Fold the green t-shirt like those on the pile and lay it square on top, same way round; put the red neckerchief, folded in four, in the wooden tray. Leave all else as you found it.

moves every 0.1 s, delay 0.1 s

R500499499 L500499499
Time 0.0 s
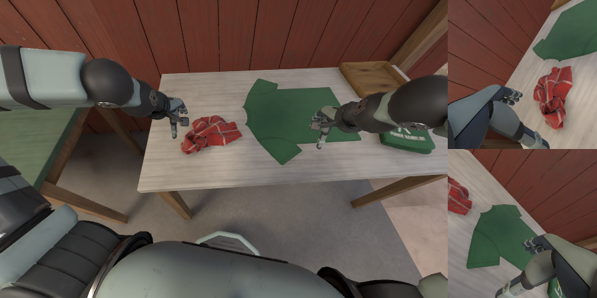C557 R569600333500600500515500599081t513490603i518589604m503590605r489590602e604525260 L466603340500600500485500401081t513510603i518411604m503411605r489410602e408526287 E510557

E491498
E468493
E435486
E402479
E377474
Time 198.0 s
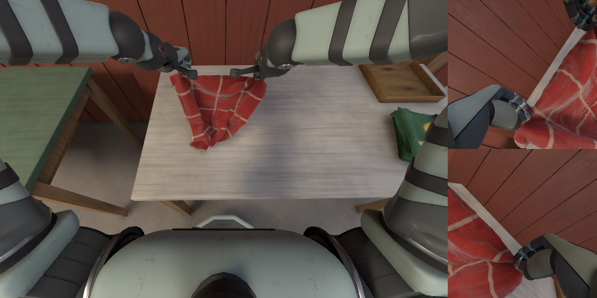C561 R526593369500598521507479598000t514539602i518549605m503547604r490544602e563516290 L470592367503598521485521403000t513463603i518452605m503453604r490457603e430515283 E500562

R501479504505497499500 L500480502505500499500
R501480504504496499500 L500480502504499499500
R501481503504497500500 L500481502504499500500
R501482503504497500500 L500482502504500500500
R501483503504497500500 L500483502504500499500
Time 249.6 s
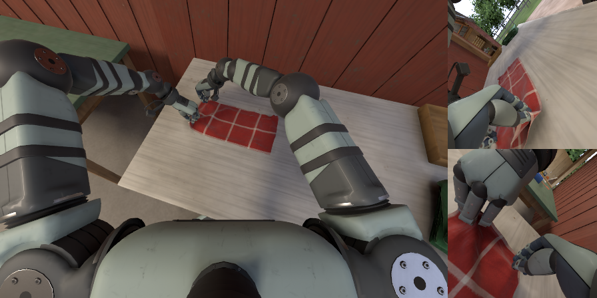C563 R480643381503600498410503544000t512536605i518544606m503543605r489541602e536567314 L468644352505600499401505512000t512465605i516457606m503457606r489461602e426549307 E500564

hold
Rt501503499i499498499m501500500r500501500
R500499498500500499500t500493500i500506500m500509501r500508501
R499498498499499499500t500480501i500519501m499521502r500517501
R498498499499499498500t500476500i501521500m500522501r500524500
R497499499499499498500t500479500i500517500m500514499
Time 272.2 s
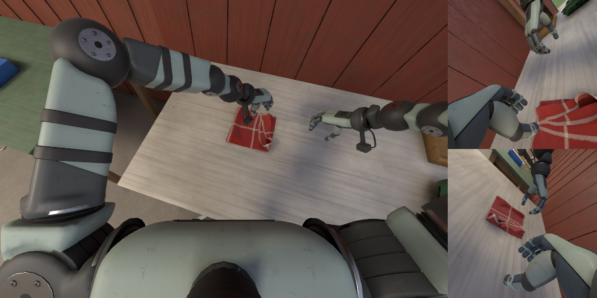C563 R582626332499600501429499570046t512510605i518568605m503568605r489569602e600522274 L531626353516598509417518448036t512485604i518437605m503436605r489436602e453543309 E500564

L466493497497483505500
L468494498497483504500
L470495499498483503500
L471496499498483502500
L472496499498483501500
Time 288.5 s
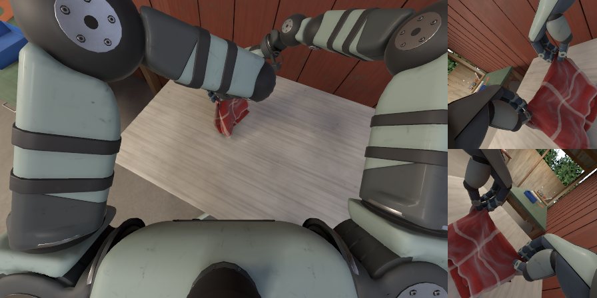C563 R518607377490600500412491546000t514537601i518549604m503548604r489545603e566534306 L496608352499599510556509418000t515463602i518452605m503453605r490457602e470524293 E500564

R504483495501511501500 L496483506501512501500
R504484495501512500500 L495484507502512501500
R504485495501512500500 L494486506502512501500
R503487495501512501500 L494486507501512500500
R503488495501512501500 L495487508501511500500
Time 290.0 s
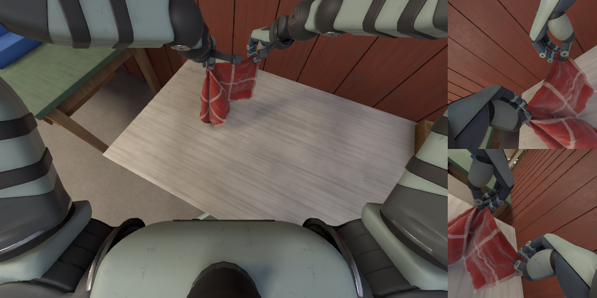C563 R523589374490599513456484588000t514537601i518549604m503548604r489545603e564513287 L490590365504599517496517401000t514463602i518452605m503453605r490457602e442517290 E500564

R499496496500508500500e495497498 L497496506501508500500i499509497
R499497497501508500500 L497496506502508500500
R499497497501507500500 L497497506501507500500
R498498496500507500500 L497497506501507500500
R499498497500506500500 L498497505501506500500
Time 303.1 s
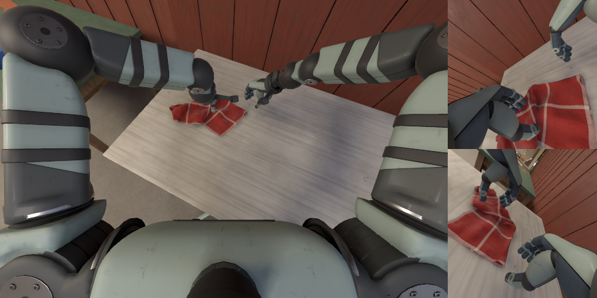C563 R527628367494600496437500577040t512513604i517566605m503566606r489566602e576536304 L489628359507600501516500401040t512487605i518434605m503434605r490434602e445539307 E500564

R499501497500489500500 L504501483500488500500
R499501497500489500500 L504502483500489500500
R499501497500490500500 L504502484500490500500
R499502497500491500500 L504502485500491500500
R498502498500491500500 L504502486500491500500
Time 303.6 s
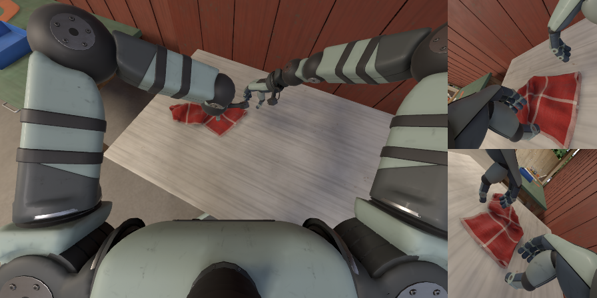C563 R527629366495600494423500564040t512513604i517566605m503566606r489566602e576537305 L492629351506600502535500406040t512487605i518434605m503434605r490434602e453538307 E500564

R498501498500492500500 L503502487500492500500
R499501498500493500500 L503501489500493500500e515499497
R499501498500494500500 L503501491500494500500e515497496
R499501498 L501501494
L500500497500499500500
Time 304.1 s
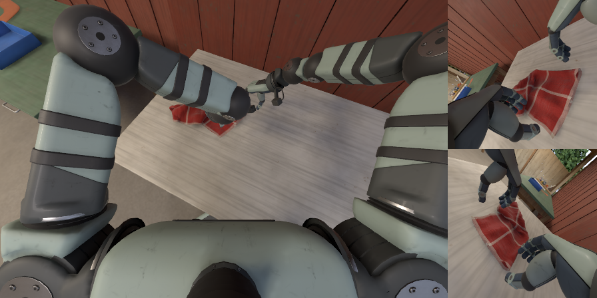C563 R527631365496600494415500552040t512513604i517566605m503566606r489566602e576540306 L494630345506600503548500412040t512487605i518434605m503434605r490434602e461538306 E500564

hold
hold
hold
hold
R498499499
hold
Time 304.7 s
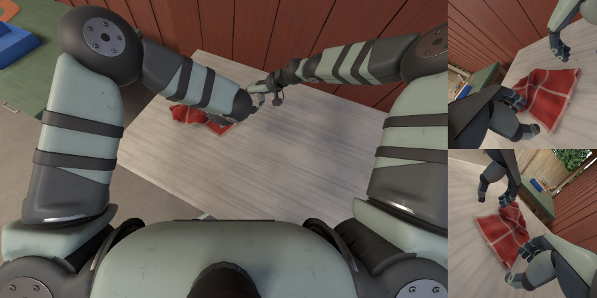C563 R527631365496600493414500552040t512513604i517566605m503566606r489566602e576540307 L494631345506600503549500413040t512487605i518434605m503434605r490434602e462538306 E500564

hold
hold
R497501500501499501500i500499500m500499500r500499500 L500502499501499500500t500499500i500501500r500501500
R495503502501498501500 L502505499501497500500
R494505504500497501500 L503507499501496500500
R493507505501496502500 L503508500502495500500
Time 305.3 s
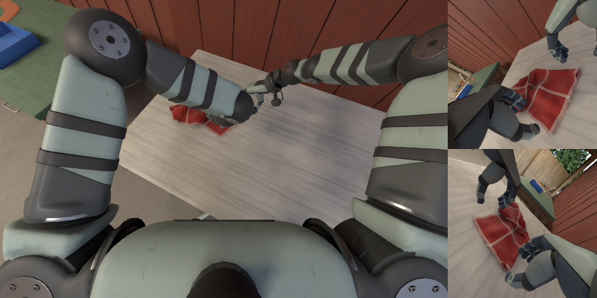C563 R526632366495600494414499551039t512513604i517565605m503565606r489566602e575541308 L495632345506600504550501414039t512487605i518435605m503434605r490434602e463539306 E500564

R493508505501496502500 L503509500502494501500
R494508504501497502500 L503510500502494501500
R494509504501496502500 L503511500503494500500
R495511503501496502500 L503512499503494500500
R495511503501497502500 L501512500502495501500
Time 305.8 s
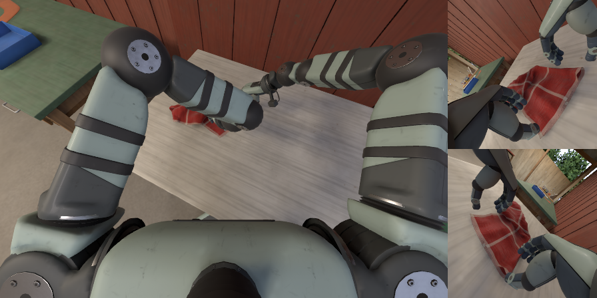C563 R522637369492600495410495544039t512513604i517565605m503565606r489565602e573548311 L497637345504600508559504420039t512486605i518435605m503434605r490434602e471545306 E500564

R496511502501497501500 L500512500502496501500
R497511501 L500511499
R498511500 L500511499500499499500
R498510500 L500511500
R498510500 L499510500500500500500
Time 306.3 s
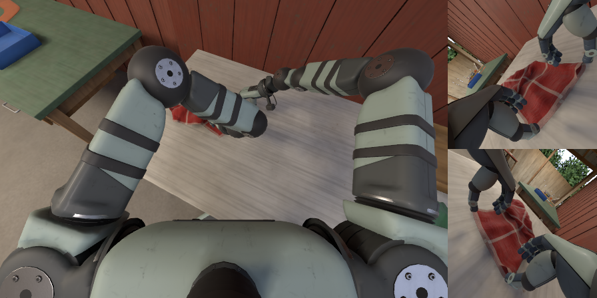C563 R521644370490599495409493540039t512513604i517565605m503565606r489565602e572556314 L498645346503599511564506424039t512486605i518435605m503434605r490434602e476552307 E500564

R499509501 L499508500
R499507499 L499507499
R499503499
L499501499
hold
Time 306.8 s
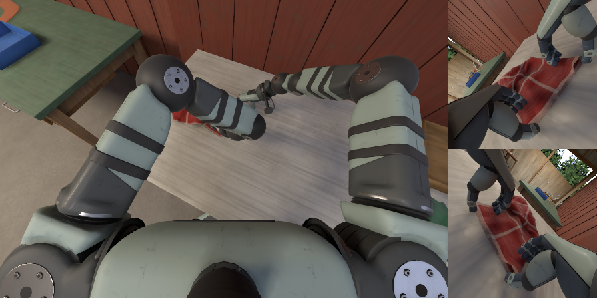C563 R520648371490599495409493540039t512513604i517565605m503565606r489565602e571558314 L498649346502599511564507424039t512486605i518435605m503434605r490434602e476554307 E500564

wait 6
R499500499
L499500499
R499501498 L499501500
R499501498 L499501500
R499502499 L499501499
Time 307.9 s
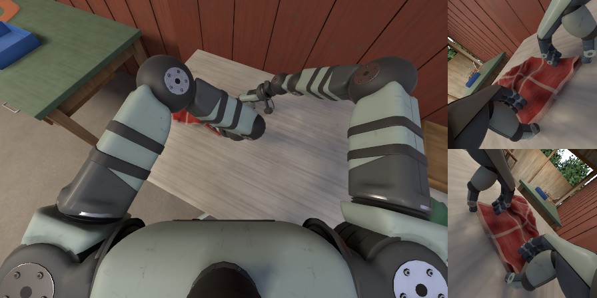C563 R520648371490599495409493540039t512513604i517565605m503565606r489565602e571559314 L498649346502599511564507424039t512486605i518435605m503434605r490434602e477555307 E500564

R499501499 L499502499
R499501498 L499502499
R499501499 L499502499
R498502499t500501500m500499500r500497500 Lt500499500r500503500
Rt501506500i500497500m500498500r500494500 L498502500t501494500i500503500m500502500r500506500
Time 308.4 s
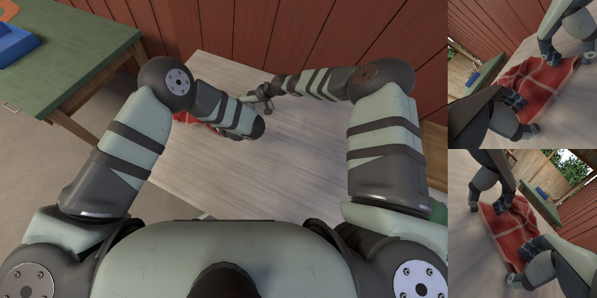C563 R520649371490599495409493540039t512513604i517565605m503565606r489565602e571559315 L498650347503599511564507424039t512486604i518435605m503434605r490434602e477555308 E500564

R498502500t501511499i500494499m500497499 L497502501t501490498i500506499m500503499
R497502500t502517497i500491499m500495499r500496500 L497501501t502483497i500509499m500505499
R496501500m500495499r500497500 L497501501t501486497m500505499r500503500
R497501500t501514497i500492499m500494499r500496500 L497500501t501487497i500508498m500505499r500503500
R498500500t500510498i500493499m500494499r500495500 L498500500t500491498i500507499m500506500r500505500
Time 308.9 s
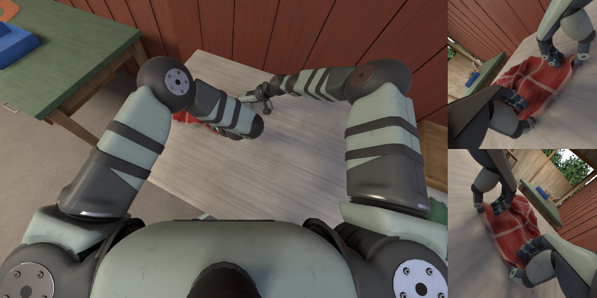C563 R519649371491599495409493540020t514526602i517557604m503560605r489559602e570560315 L497650347503599511564506424020t514473602i518443605m503439604r490440602e476555308 E500564

R498500499i500494499 L498500500i500506499m500505500
R497500499t500505499i500495499m500495500r500496500 L498501501t500496500i500504500m500504500r500504500
R497500500t500504499i500496499m500495500r500496500 Lt500496499i500504499m500504499r500504500
R497500500t500504499i500496499r500496500 L498502500t500496499i500504499m500504500r500504500
R497501499t500505499m500496500r500496500 L498501501t500495499i500504499m500504500r500504500
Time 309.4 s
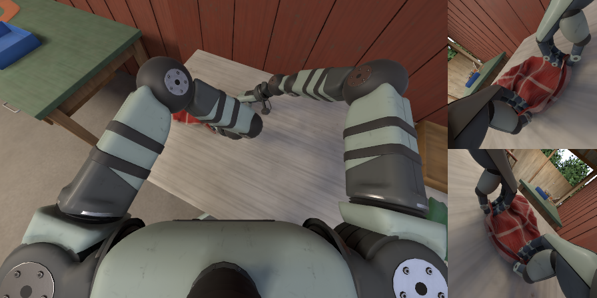C563 R518650372490599495409493540003t514535601i517549603m503553604r489553602e569560315 L496650348502599511564507424004t514464601i518450603m503445604r490446602e476556308 E500564

R497501499i500496499r500497500 L498501501
R497501500t500506498i500495499m500497500r500497500 Li500505499m500503500r500502500
Rt500506498 L498502501t500494498i499506499m500503500r500502500
R498502500i500494499m500498500r500498500 L498501501r500502500
R497502500t500507498m500498500r500498500 L497501501t500493497i499507498r500502500
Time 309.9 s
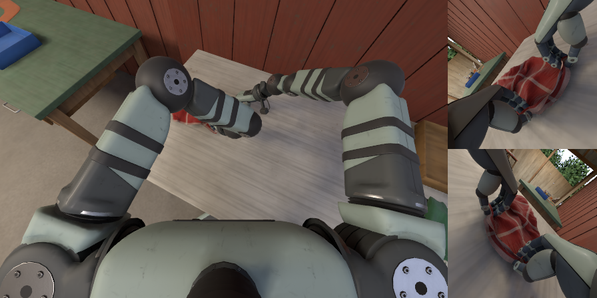C563 R517650373490599495409493540000t515536601i518548604m503549604r489548602e568561316 L496651349502599511564507424002t514464602i518451604m503449603r490451602e475556309 E500564

R497501500i499494498m500498500 L497502501t500492497m500502500r500502500
Rt500508497i499493498m500497500r500498500 Li500507498m500502500
Rt500509497 L498501500
Lt500491497m500502500r500501500
Ri500492497m501497499r500499500 Li500508497
Rt500510496r500499500 Lm500502499r500501500
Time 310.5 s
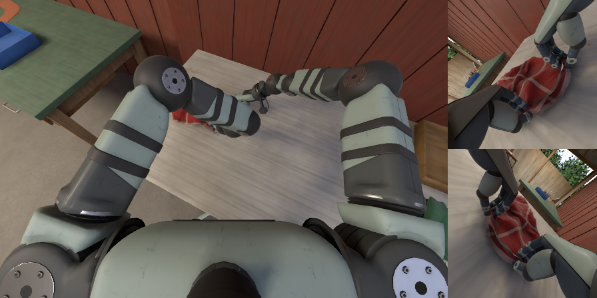C563 R516649373490599495409493540000t515536602i518548605m503547604r489545602e568561316 L495650350502599511564507424000t514464602i517451605m503451604r490454602e475556309 E500564

Lt500490496m501503499r500502500
hold
R499502499
hold
R499500499 L499500499
R500497499 L499497499
R500493499 L498493499
R500489500m500496499 L498489499
R500487499 L499487498i499508497
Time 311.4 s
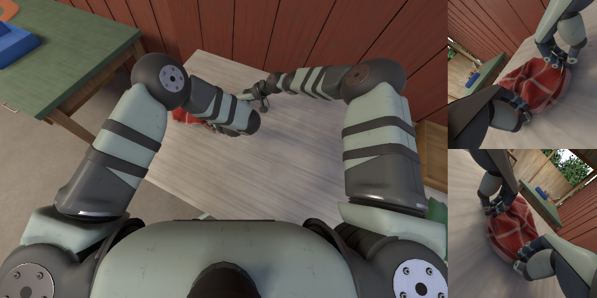C563 R516648372490599495409493540000t515536602i518548605m504548604r489544602e568560315 L495649349502599511564507424000t514464602i518452605m504452604r490456602e474554308 E500564

R500486499 L499487498
R499486500500501500500r500499500 L498487499500501500500
R498486501 L497486500
R498486500500501500500 L497486501500501500500
R498486500500501500500 L496487502
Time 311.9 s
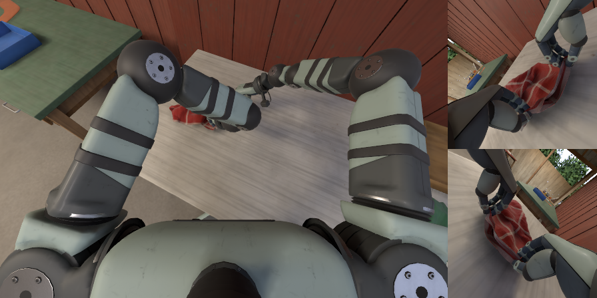C563 R516641373490599495409493541000t515536602i518548605m504547605r489543602e569555314 L494641349503599511563507423000t513464602i517452605m504452604r490456602e472549307 E500564

R497487501500501500500 L495488501500501500500
R497489502500501500500 L495488502
R497489502500501500500 L496489502500501500500
R497491501 L496491502
R498494500 L497494501500501500500
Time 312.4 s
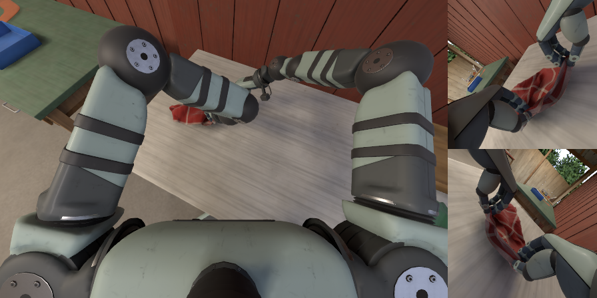C563 R515634374490599495410493543000t515536602i518548605m504547605r489543602e569551313 L492635351503599511562507422000t513464602i517452605m504452604r490456602e469544306 E500564

R499496500
L499499499
hold
hold
R498496500500501500500 L498496500
R497492501 L497492501501501500500
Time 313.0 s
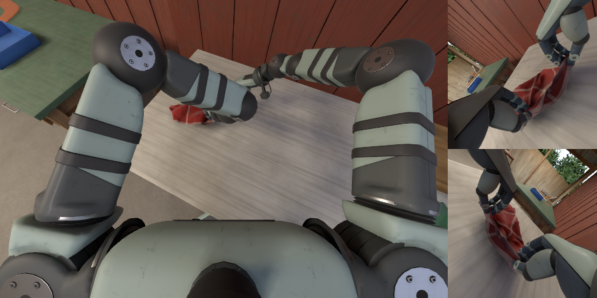C563 R515633375490599495410493543000t515536602i518548605m504547605r489543602e568550313 L492634351503599510561507421000t513464602i517452605m504452604r490456602e468543306 E500564

R497489501501501500500 L496489501
R497488501 L496488501
R496488502501501501500 L496488501501501500500
R496487503501502501500 L495487502e497490495
R497486503 L495486503500501501500e499488493
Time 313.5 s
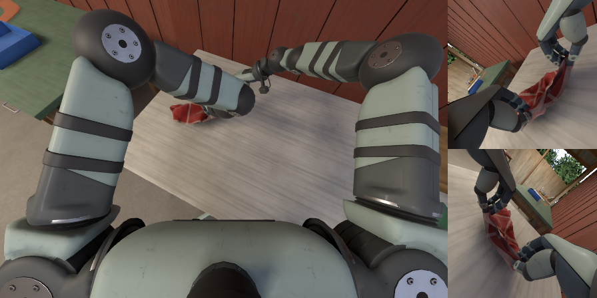C563 R514628376489599497411492545000t515536602i518548605m504547605r489543602e568548312 L490628353503599512560508420000t513464602i517452605m504452604r490456602e466539305 E500564

R497485502501501500500 L495485502501501501500e498489494
R496484502501501500500 L494485502501501500500e495490495
R496484501501502500500 L494484503501502500500e492491496
R497484501501502501500 L494483503
R497483501501502501500 L494483503501501501500
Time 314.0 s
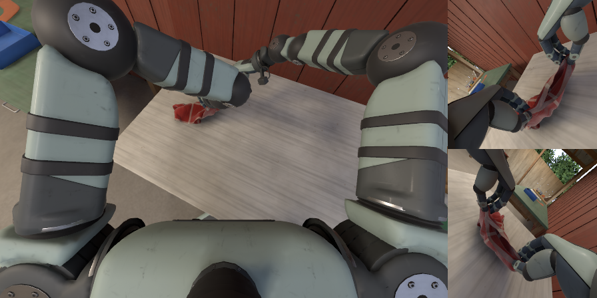C563 R512618378488599499413490548000t515536602i518548605m504547605r489543602e568543310 L487619355502599513558510419000t513464602i517452605m504452604r490456602e462531301 E500564

R498482501501502500500 L494483503501502501500
R498481500501503500500 L494482503501504501500
R498481499501505501500 L494481503501505501500
R499481499501506501500 L494481504501505500500
R499481499501505501500 L494481505501505500500
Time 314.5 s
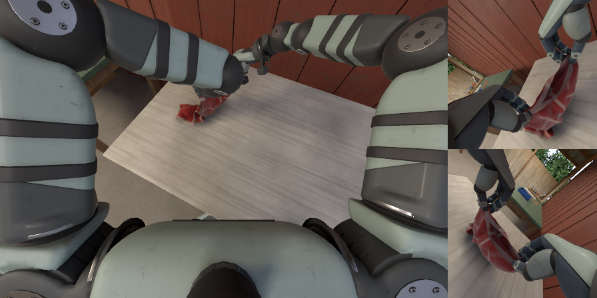C563 R511609379487599501416488553000t515536602i518548605m504547605r489543602e568538308 L484610357501599515553512416000t513464602i517452605m504452604r490456602e459526298 E500564

R498481499501505501500 L494481505501506501500
R499481499502506500500 L493480505502506501500
R499480499502506500500 L494480505502506501500
R499479499501506501500 L494480505501506501500
R498479498501506501500 L494480505501506501500
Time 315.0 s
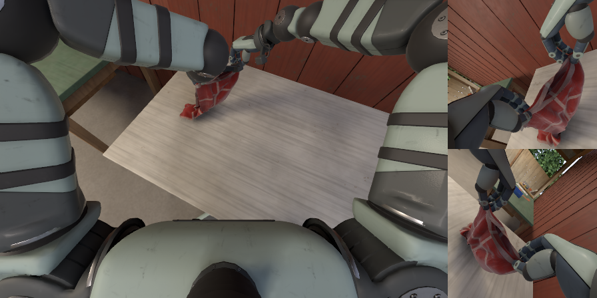C563 R511599379486599505422486561000t515536602i518548605m504547605r489543602e569531304 L481600361501599517543515411000t513464602i517452605m504452604r490456602e452520294 E500564

R499480499501506501500 L496480505502506501500
R499480499502506501500 L496479505502506501500
R500480498502506500500 L497480505502506501500
R501480498502507500500 L497480504502507501500
R501480498502508501500 L498480504502507500500e484500499
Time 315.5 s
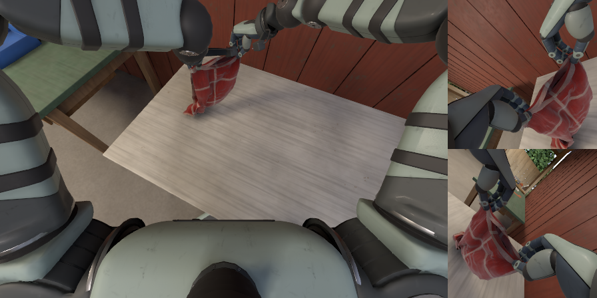C563 R511588379485598509430483570000t515536602i518548605m504547605r489543602e568525299 L479589364502598520532518407000t513464602i517452605m504452604r490456602e445516289 E500564

R502480497502507501500 L499480505502507500500e484501500
R504481497502507500500e503492492 L500481506502508501500e489500498
R504482497502508500500 L501480506503508501500
R505481497503508501500 L502481505503507500500
R505481496503507501500 L502482505502507500500
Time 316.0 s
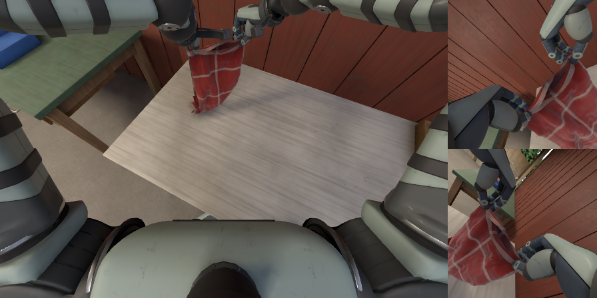C563 R512578379485598516442479578000t514536602i518548605m504547605r489543602e569519293 L480579368504597524518523404000t513464602i517452605m504452604r490456602e438515287 E500564

R504482496502507501500 L502482505502507501500
R504483496502507500500 L502482505502507501500
R503483496502506500500 L501483504502507500500
R503483496502506500500 L501483503503506500500
R503484496502506500500 L501484502503506500500
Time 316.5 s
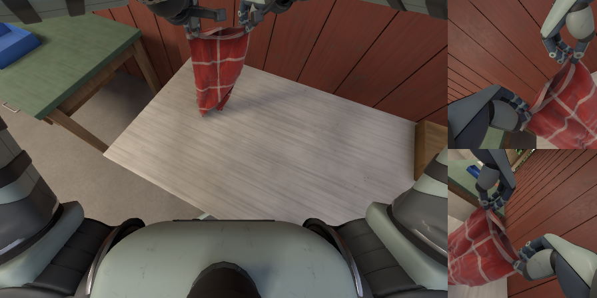C563 R515568377487597522453474585000t514536602i518548605m504547605r489543602e569513285 L481568372506596527504527404000t513464602i517452605m504452604r490456602e435514284 E500564

R502485495502506500500 L502485502502506500500
R502486495502505500500 L502486502502505500500
R502486496503504500500t500510496 L501486502503504501500
R502487497503505500500 L502487501502504501500
R502488496502504500500 L502488501502504500500
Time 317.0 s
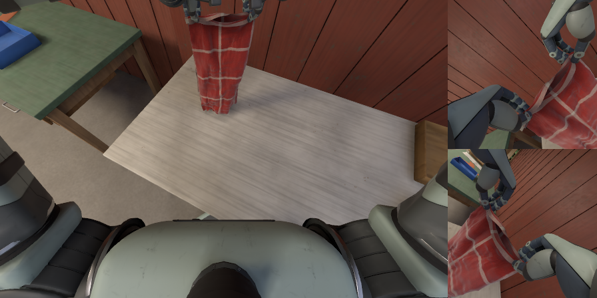C563 R516561376488596527461471587000t514536602i518548605m504547605r489543602e568510281 L482562374508595530495531405000t513464602i517452605m504452604r490456602e433513283 E500564

R502489496501504500500 L501489501502504500500
R501491497501503500500 L501490500502504500500
R501494498501502500500 L500494500
hold
hold
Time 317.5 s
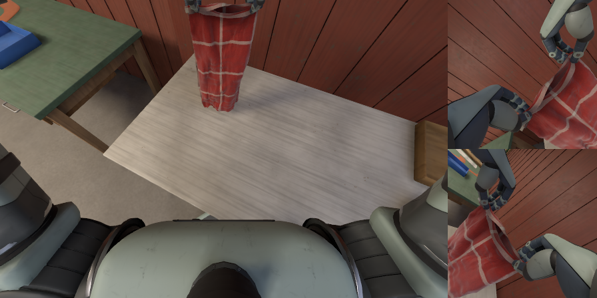C563 R517556375490595530466469589000t514536602i518548605m504547605r489543602e567508278 L482557375509594532490533406000t513464602i517452605m504452604r490456602e432513282 E500564

hold
hold
R500499498 L500499498
hold
L501499498
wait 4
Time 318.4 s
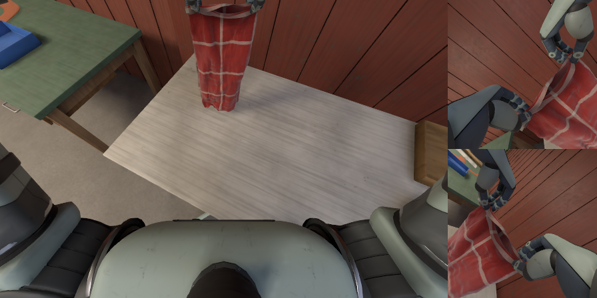C563 R517556375490595530466469589000t514536602i518548605m504548605r489543602e567508278 L483557374509594532490533406000t513464602i517452605m504452604r490456602e432513282 E500564

R502496497 L502496496
R504493495500499500500 L504493494
R506490493501499500500 L506490492500499500500
R507488492501499501500 L507489491
R507487491501499500500 L508488490500499500500
R508488491501498500500 L508488489
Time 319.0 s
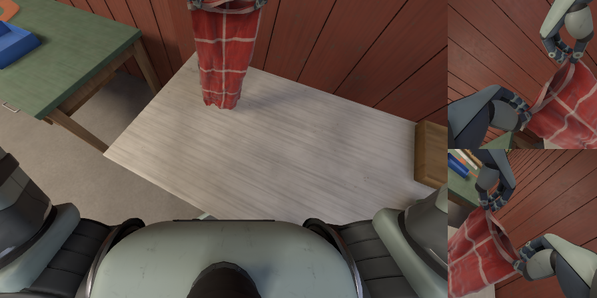C563 R519553373489595530465468588000t514536602i518548605m504548605r489543602e569507275 L485554372509594532491533406000t513464602i517452605m504452604r490456602e434511280 E500564

R509488490 L508488489500498500500
R509488490500498500500 L510487488
R509488489 L510488487501499501500
R510488489501499500500 L510489487501499500500
R510489488501498500500 L510490486501498500500
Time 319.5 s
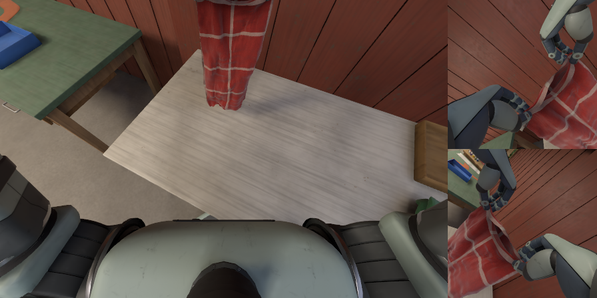C563 R524546368488594531463467587000t514536602i518548605m504548605r489543602e574506270 L490547367508594533493533406000t513464602i517452605m504452604r490456602e438508276 E500564

R510490488 L510490486
R509491489501498500500 L510491487500499500500
R509491489e514503494 L509492487500498500500
R508493489500499500500e514504495 L508492487501498500500
R508493490500499500500e512504495 L508494488
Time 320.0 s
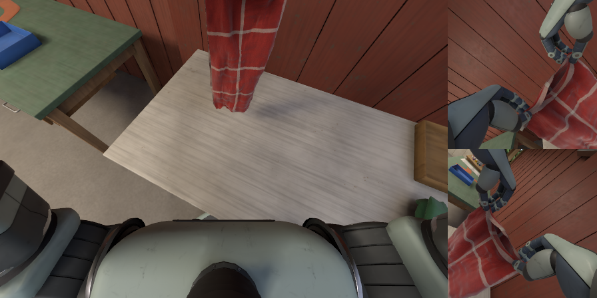C563 R530541363487594532460466585000t514536602i518548605m504548605r489543602e581506264 L496542360507594534496534406000t513464602i517452605m504452604r490456602e443505272 E500564

R507494491e512504497 L506495490500499500500
R505495492501499500500e511505499 L505496491
R503497495
L500499498501500500500
hold
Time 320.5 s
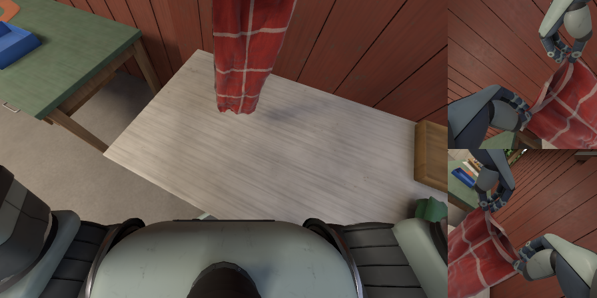C563 R533539359486594532459465584000t514536602i518548605m504548605r489543602e586508262 L499540356506594534497535406000t513464602i517452605m504452604r490456602e446504269 E500564

L498499499500500500500
hold
hold
hold
hold
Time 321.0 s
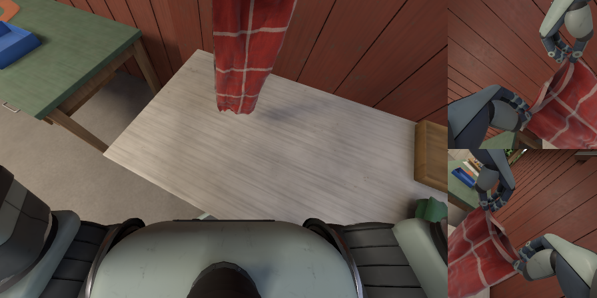C563 R534539359486594532459465584000t514536602i518548605m504548605r489543602e587508262 L499540356506594535497535406000t513464602i517452605m504452604r490456602e446503269 E500564

B499498498
B495490493
B490479485
B484467478
B479458471
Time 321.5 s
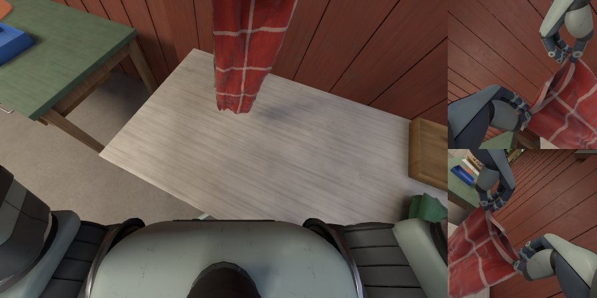C563 R534539359487594532458466584000t514536602i518548605m504548605r489543602e589508261 L499540356507594535498535406000t513464602i517452605m504452604r490456602e448503268 E500564

B475451466
B473446462
B472444461
L498500499 B472446462
B473449463
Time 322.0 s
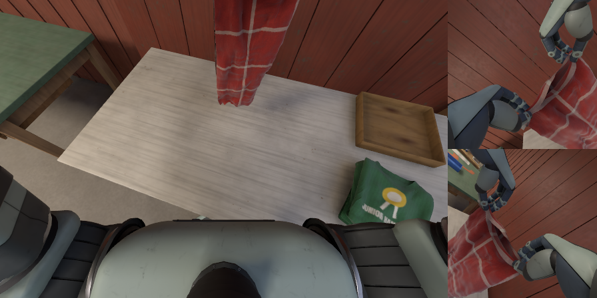C563 R533539359486594532459465584000t514536602i518548605m504548605r489543602e586508261 L499540356506593535497535406000t513464602i517452605m504452604r490456602e445503269 E500564

B476454467
B481461473
B486471480
B492482487
B497493494
